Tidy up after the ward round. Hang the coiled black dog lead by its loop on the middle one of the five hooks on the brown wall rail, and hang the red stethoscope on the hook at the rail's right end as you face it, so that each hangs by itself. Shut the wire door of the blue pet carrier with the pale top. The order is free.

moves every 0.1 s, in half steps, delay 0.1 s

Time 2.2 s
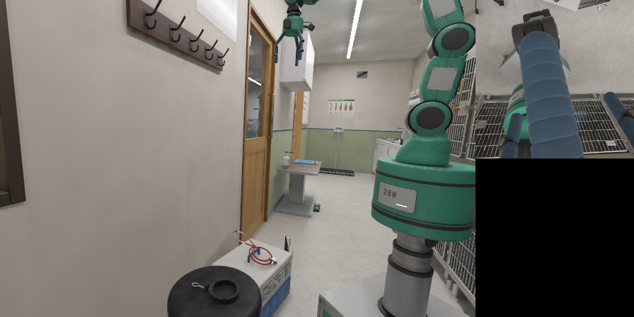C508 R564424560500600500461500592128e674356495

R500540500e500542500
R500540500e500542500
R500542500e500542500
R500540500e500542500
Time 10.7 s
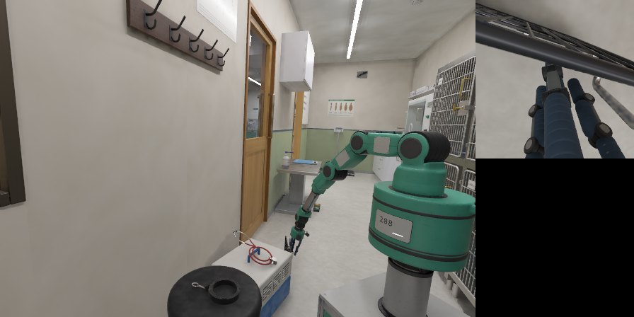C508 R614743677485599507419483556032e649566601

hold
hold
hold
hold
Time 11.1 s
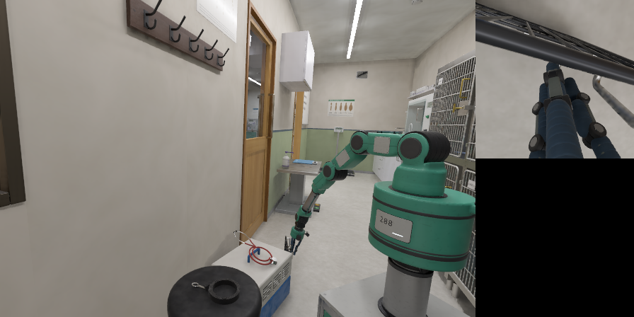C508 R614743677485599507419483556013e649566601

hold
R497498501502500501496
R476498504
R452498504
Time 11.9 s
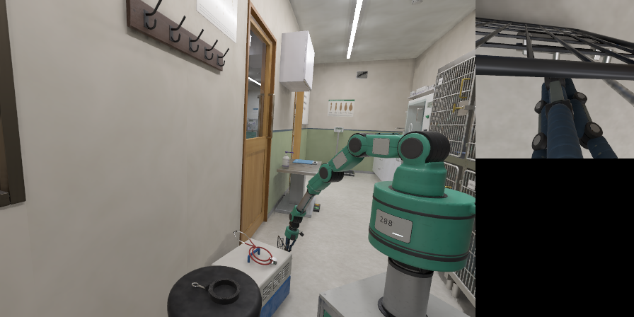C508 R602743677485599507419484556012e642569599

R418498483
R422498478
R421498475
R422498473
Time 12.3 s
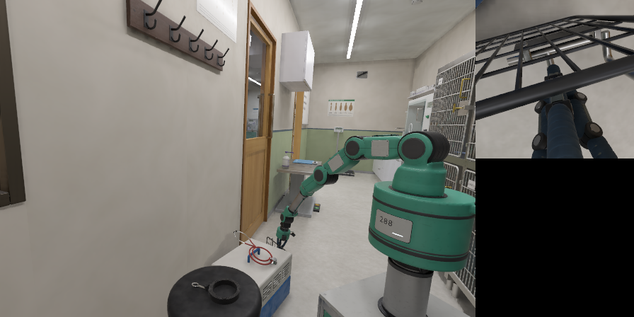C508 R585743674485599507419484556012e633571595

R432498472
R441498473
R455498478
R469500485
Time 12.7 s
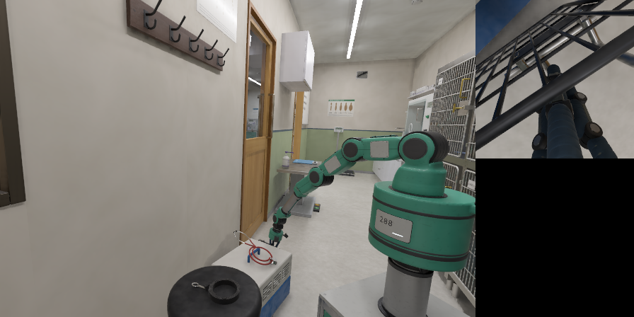C508 R571743668485599507419484556012e624573591

R480500490
R482500495
R482498505
R480498513
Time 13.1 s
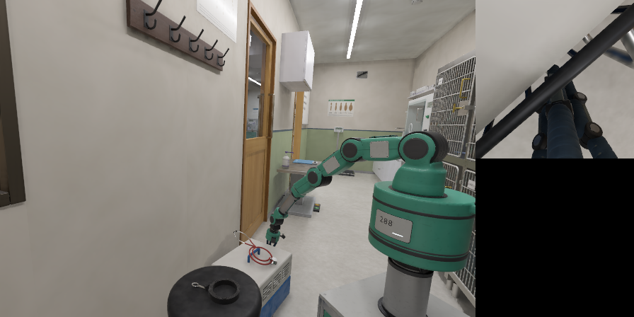C508 R566743665485599507419484556012e622573589

R477498516
R477498516
R483498511501500503500
hold
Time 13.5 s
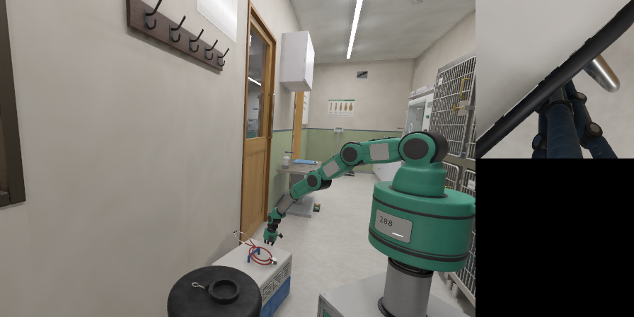C508 R562743668485599507419484556012e621578588

hold
hold
R498498503502500501514
hold
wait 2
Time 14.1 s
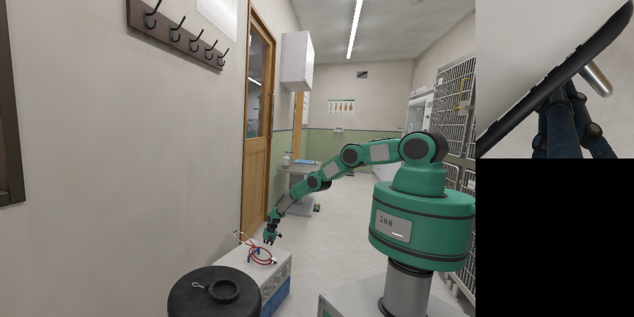C508 R561743669485599507419484556012e621579588

hold
hold
R502490497
R505466496
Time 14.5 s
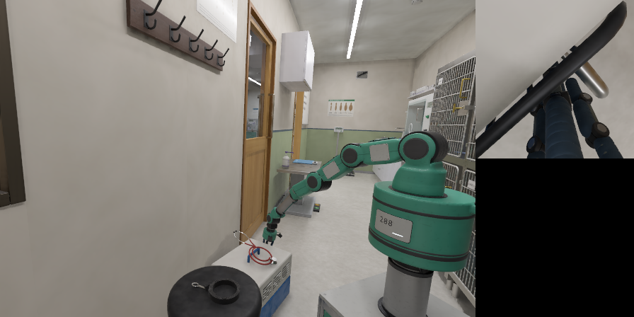C508 R561742669485599507419483556026e621579588

R509438497
R513422494e481376540
R514414493e477362550
R516406494
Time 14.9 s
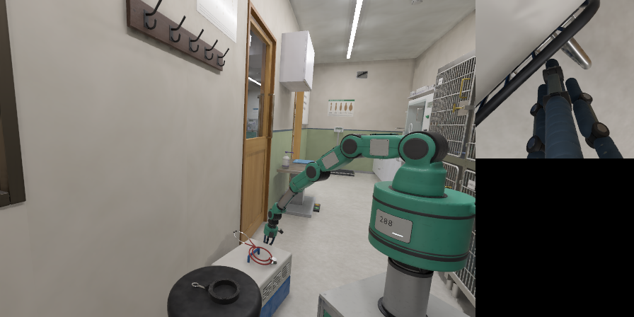C508 R562732668484598508419482556026e619562593

R517398492
R518392490
R519390489497500498540
R518394480497502498540
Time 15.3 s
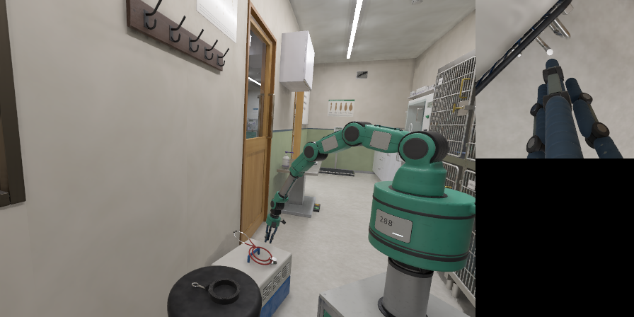C508 R565711667484598509419482556026e617534598

R517402466497506493540
R514428435496512488540
R507454409495518482524
R503478390499522480500
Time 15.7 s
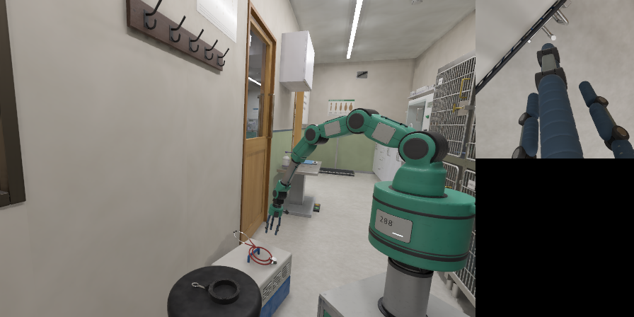C508 R569691660487599509421484560066e615510596

R500484390504522479500
R497488391505520482500
R493488393508518484500
R489486392513518487500e451476421
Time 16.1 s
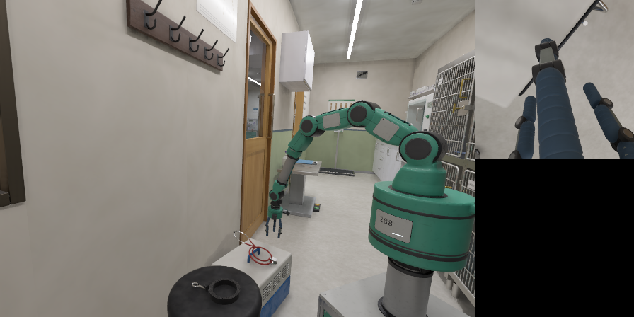C508 R569687637501599512430493571076e605500585

R486486393515516491500
R483488394518514495500
R479486393518514498500
R474486393519512503500
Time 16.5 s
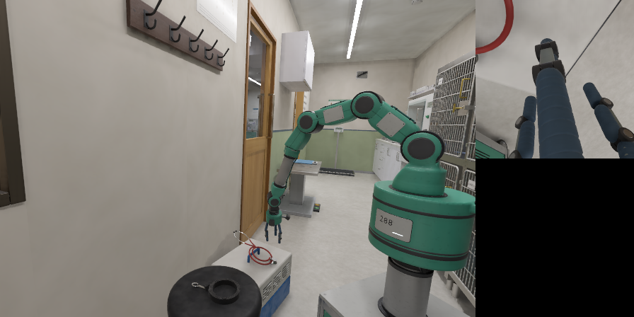C508 R566685615510597522438488577076e597495566

R472484396521512509500
R469486394519510515500
R464486398517508518500
R461486398515508521500
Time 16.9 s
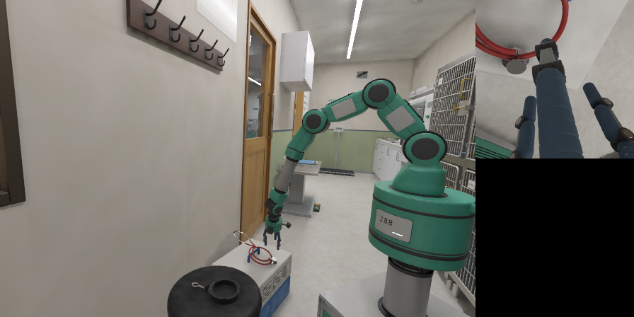C508 R560681593507593536445474579076e597494541

R457486401514508526500e531504401
R457486405510506528500e524498415
R459488413506504528500e518496433
R464488434504504524500e513494451
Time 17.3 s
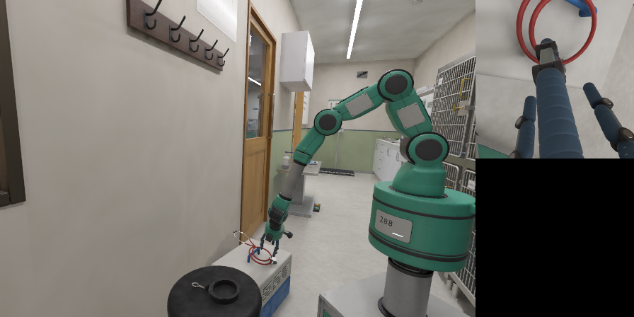C508 R552679572494589545455457578076e603495520

R474494452502502518500e509498468
R486498474500500512500e505498484
Re505498496
hold
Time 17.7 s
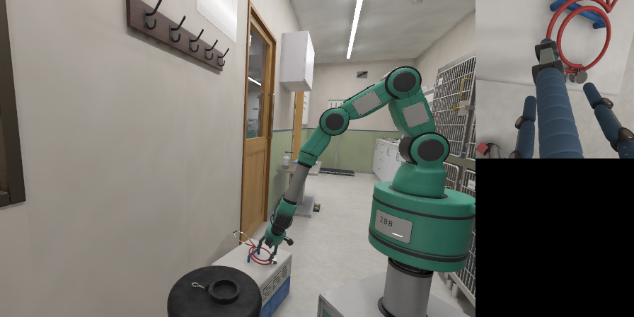C508 R546677561483586548463449578076e605495512

hold
R488514514e480512513
R476534530
R465554542
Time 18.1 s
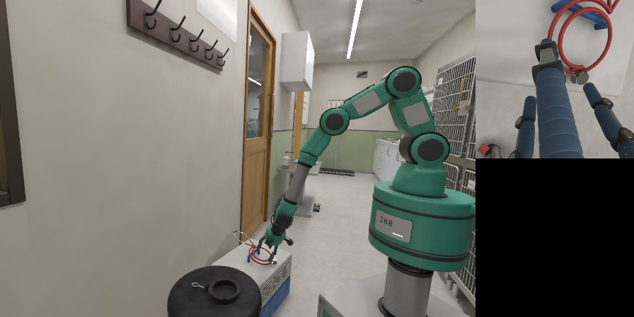C508 R546678562482586547463450578076e604495513

R461556549
R463556545499500502500
R473548537
R480542530
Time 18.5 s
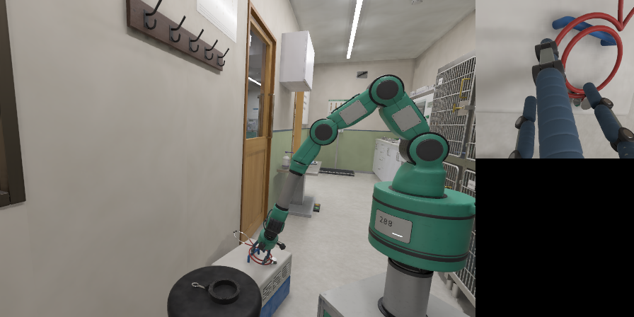C508 R538690571483587547463450579076e597507520

R486542525
R490538522
R494534520
R495518511
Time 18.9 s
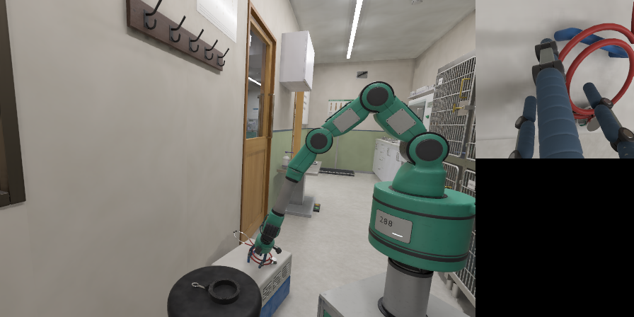C508 R535699577482587547463450579076e595517524

hold
R500498500
R500500500500500500460
R500500500500500500460
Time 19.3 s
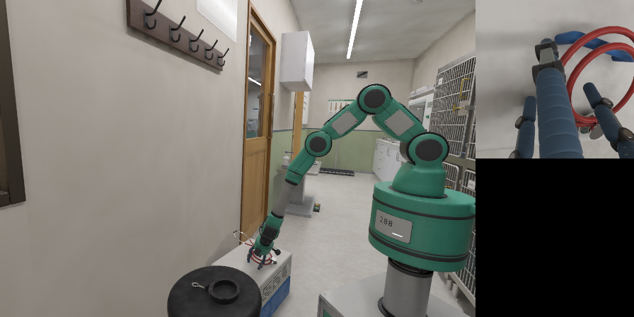C508 R534701578482587547463450579076e595520525

R500498500500500500460
Re497498501
R500500500500500500460
R500500500500500500477
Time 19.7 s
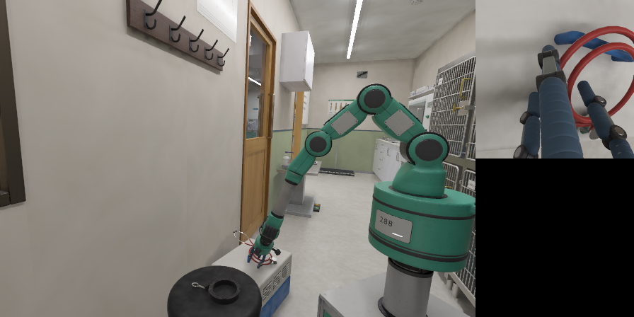C508 R534701578482587547464450579051e595520525

R500498500
R500482500
R500460500
R499440502
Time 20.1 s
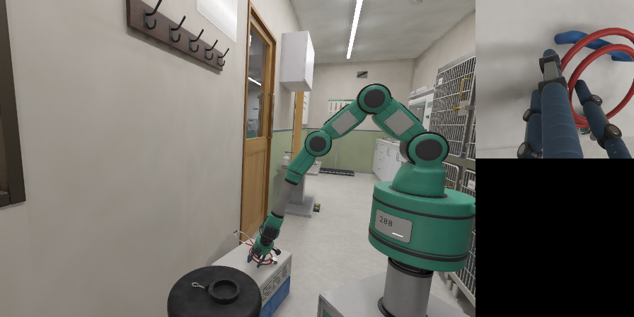C508 R535700578482587546464450579050e595518525

R500430500
R500422500
R500422500
R500436500
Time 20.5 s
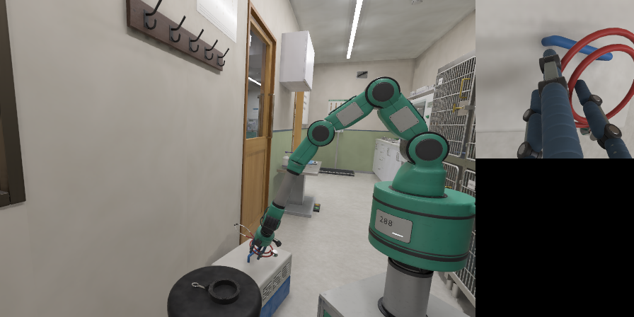C508 R534686578481587546464450579050e597506524

R500454500
R500474500
hold
hold
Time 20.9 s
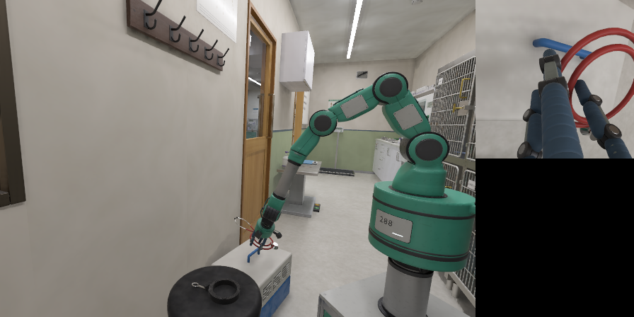C508 R535676578482587546464450579050e598496524

hold
R498474503500508500500
R494446506496518499500
R489414510492526502500
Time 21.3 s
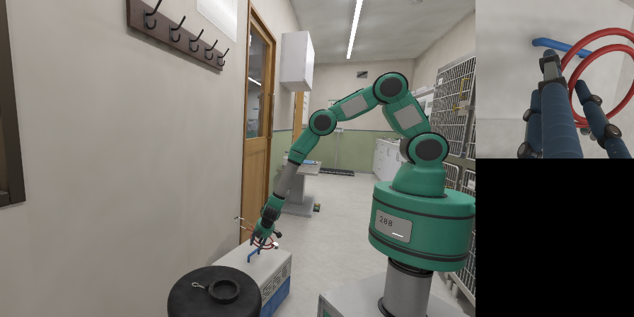C508 R535675578483587547465450580050e597495523

R491398513489532502500
R490384515486536503500
R488384514486538503500
R490384512485538505500
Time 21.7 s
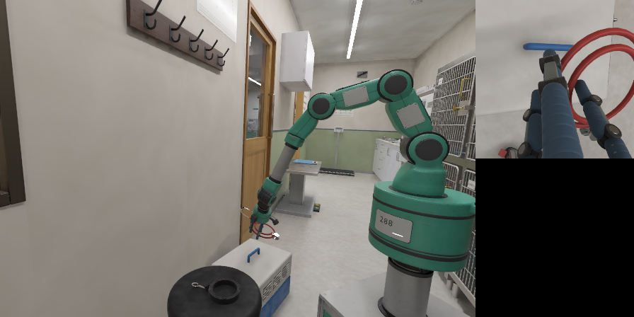C508 R533655581489590543485456589050e595475526

R490386512484536506500
R488388514483536508500
R488388511483536511500
R488388511482534512500
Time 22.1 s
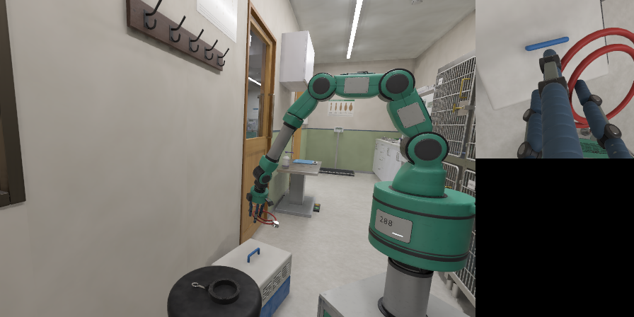C508 R530632583494594534512466593049e596454529

R488390511482534512500
R487392513483532515500
R487390513483532515500
R487390513482532517500
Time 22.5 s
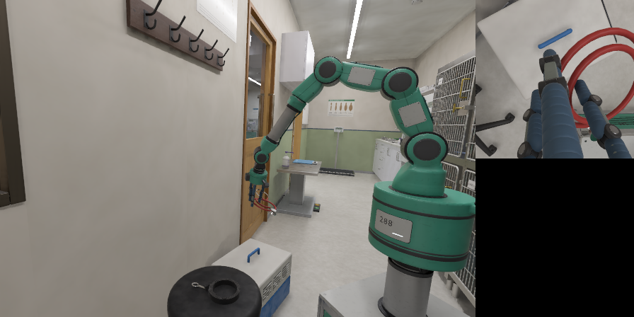C508 R528609585492597525537480591049e603437531

R485392512482532517500
R487390513482532520500
R487390513484530521500
R487388513484530521500
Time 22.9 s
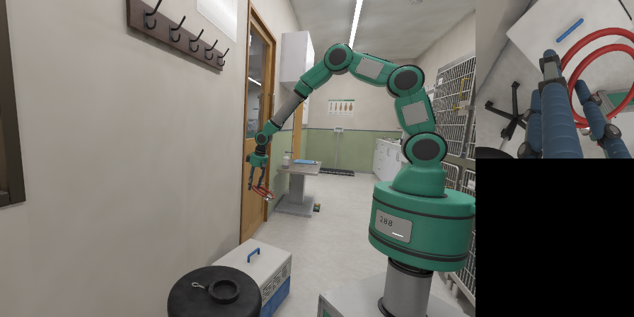C508 R525587587483597515559498581049e614423531

R487388513484530521500
R486386515483530522500
R486384515483528522500
R485386512483528522500
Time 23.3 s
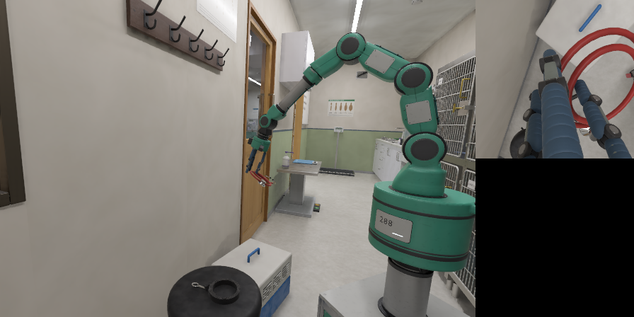C508 R522564590470595509574517565049e626413528

R484384513484528525500
R486380515484528525500
R486380515484526525500
R486382515484526525500
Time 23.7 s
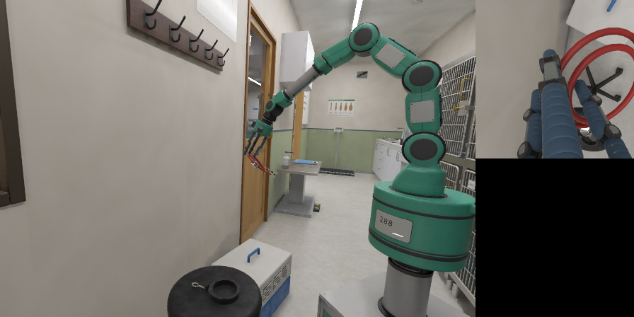C508 R519540593456589506581537546049e638405524

R486382515484526525500
R486380515484524525500
R484378513484522525500
R486380515485522523500
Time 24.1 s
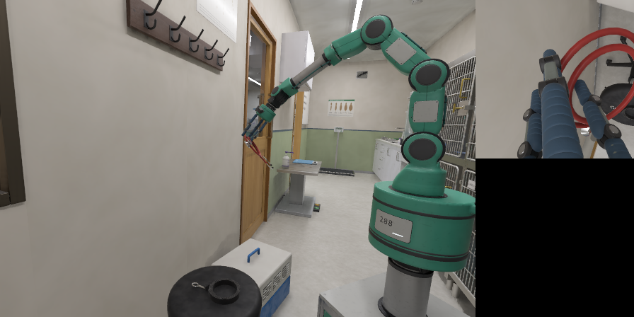C508 R516516595441581505579556525049e648399519

R487380516485522523500
R487382513484522525500
R487380513484520525500
R486380515482518524500
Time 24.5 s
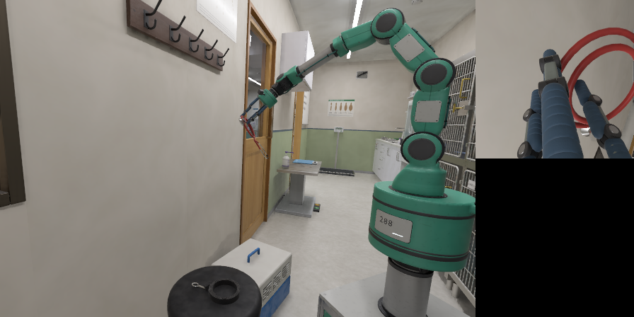C508 R513491599429570507570571505049e656394514

R486382515482518524500
R486380515482518524500
R487380513483516522500
R486382515481516521500
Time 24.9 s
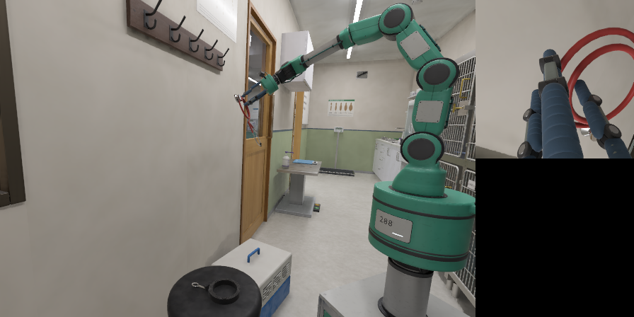C508 R510466601419558509557581487049e661391511

R486380515480514523500
R488378514480514523500
R487382516481512521500
R487382513481512521500
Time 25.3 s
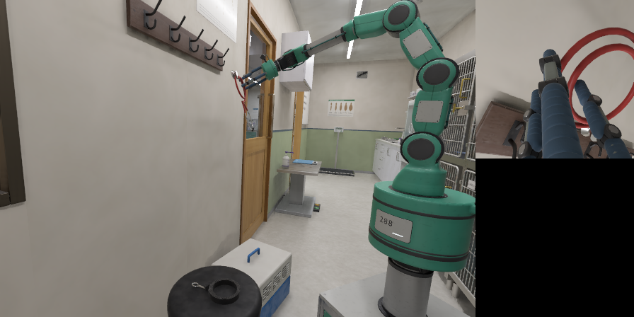C508 R507441604412547511542586469049e664389509

R487382513481512521500
R490386512482510520500
R490394512484508518500
R492422509486506515500
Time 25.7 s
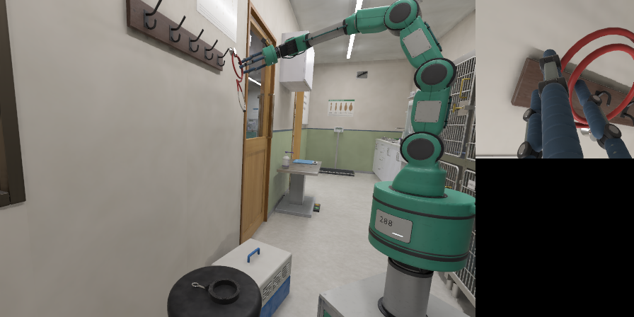C508 R504417607408536513527585455049e664388509

R494446506491504511500
R498470503496502507500
R499486502
hold
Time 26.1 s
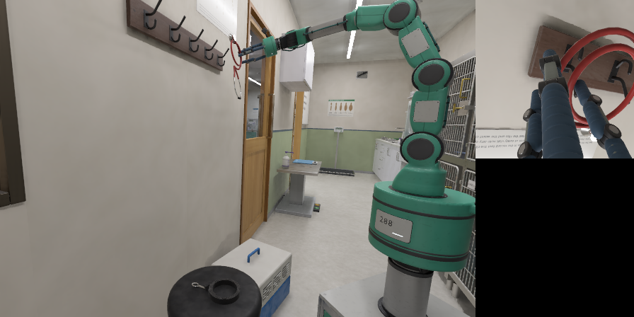C508 R503405609406530513519583448049e664387510

hold
R501498498497500501500
hold
R490498505
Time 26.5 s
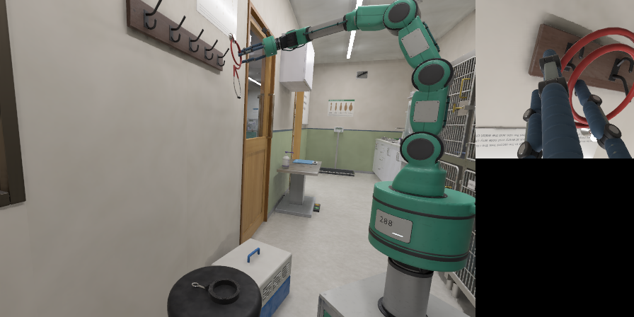C508 R503404609405530513519583447049e664387510

R471494515
R453498522497502501500
R445506526
R447516523499502504500
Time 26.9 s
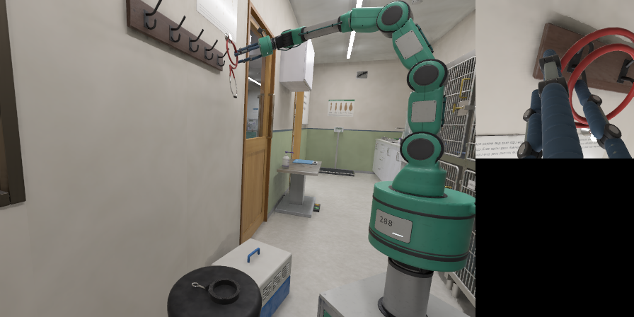C508 R496404612406531513519582446049e659389513

R453528522501502506500
R464532515502500508500
R473532511502500508500
R480532509502500508500
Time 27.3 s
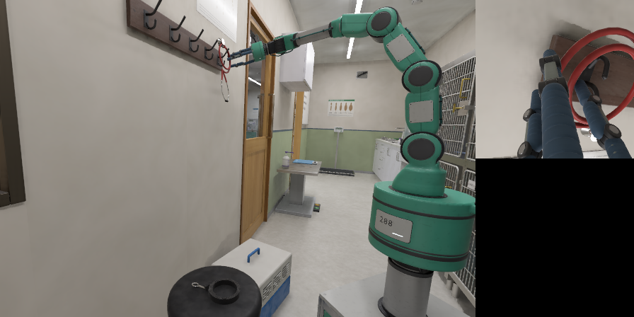C508 R487410616405527514516583447049e652392519

R484528506502500508500
R488526504503500509500
R491522503503500507500
R494516501503500507500
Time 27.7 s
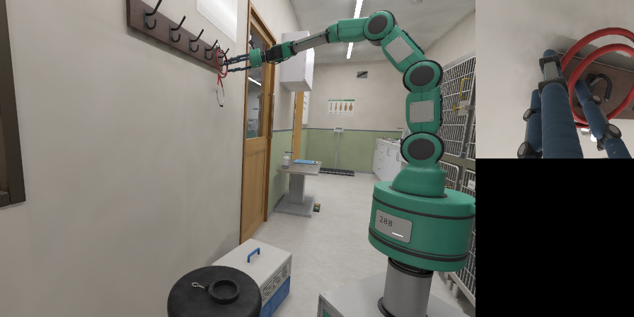C508 R483416617403521515511585449049e650395521

R496514502503500507500
R497512501501500506500
R497504501
R500500500499500502500
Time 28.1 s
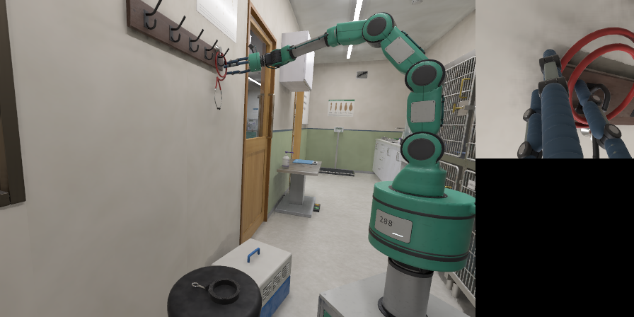C508 R482419618403517515508587450049e649396521

hold
hold
hold
hold
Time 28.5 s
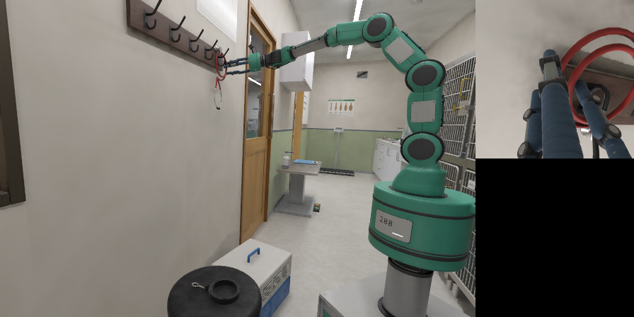C508 R482419618403517515507586450049e649397521

R500500500500500500529
hold
hold
hold
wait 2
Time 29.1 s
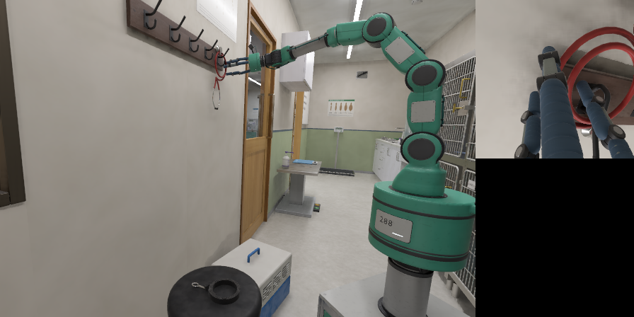C508 R482419618403517515507586450068e649397521

hold
hold
R506498499
R522498495
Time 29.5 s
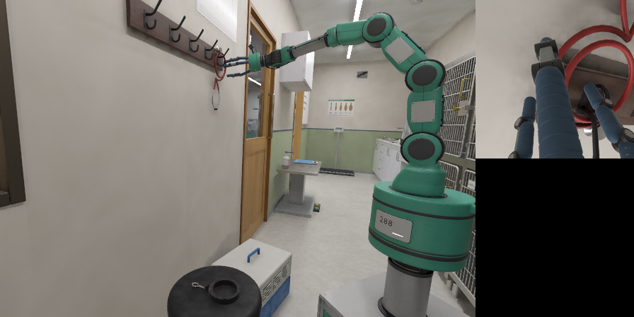C508 R482419618403517515507586450078e649397521

R543498492
R559500491500496493500
R567502489500492486500
R577504488500488478500
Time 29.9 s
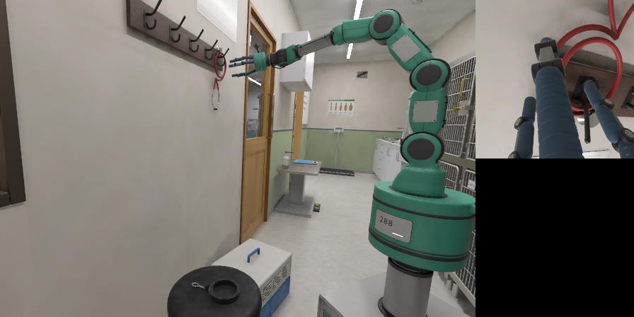C508 R492419616403520514511586451078e654395518

R583502482498484475500
R575502487496484476500
R556506491496486481500
R529504495
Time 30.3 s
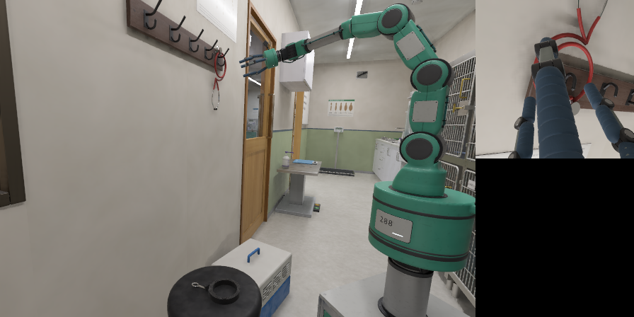C508 R507420613406534504528583451078e662390515

R510502499499496494500
hold
hold
R498518482499500497540
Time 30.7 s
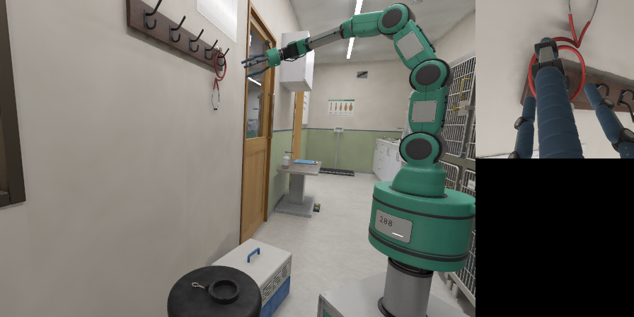C508 R510420613407537501532581452078e662390515

R495540463499498494540
R492562442498496489540
R493574434497496486540
R491582422497496486540
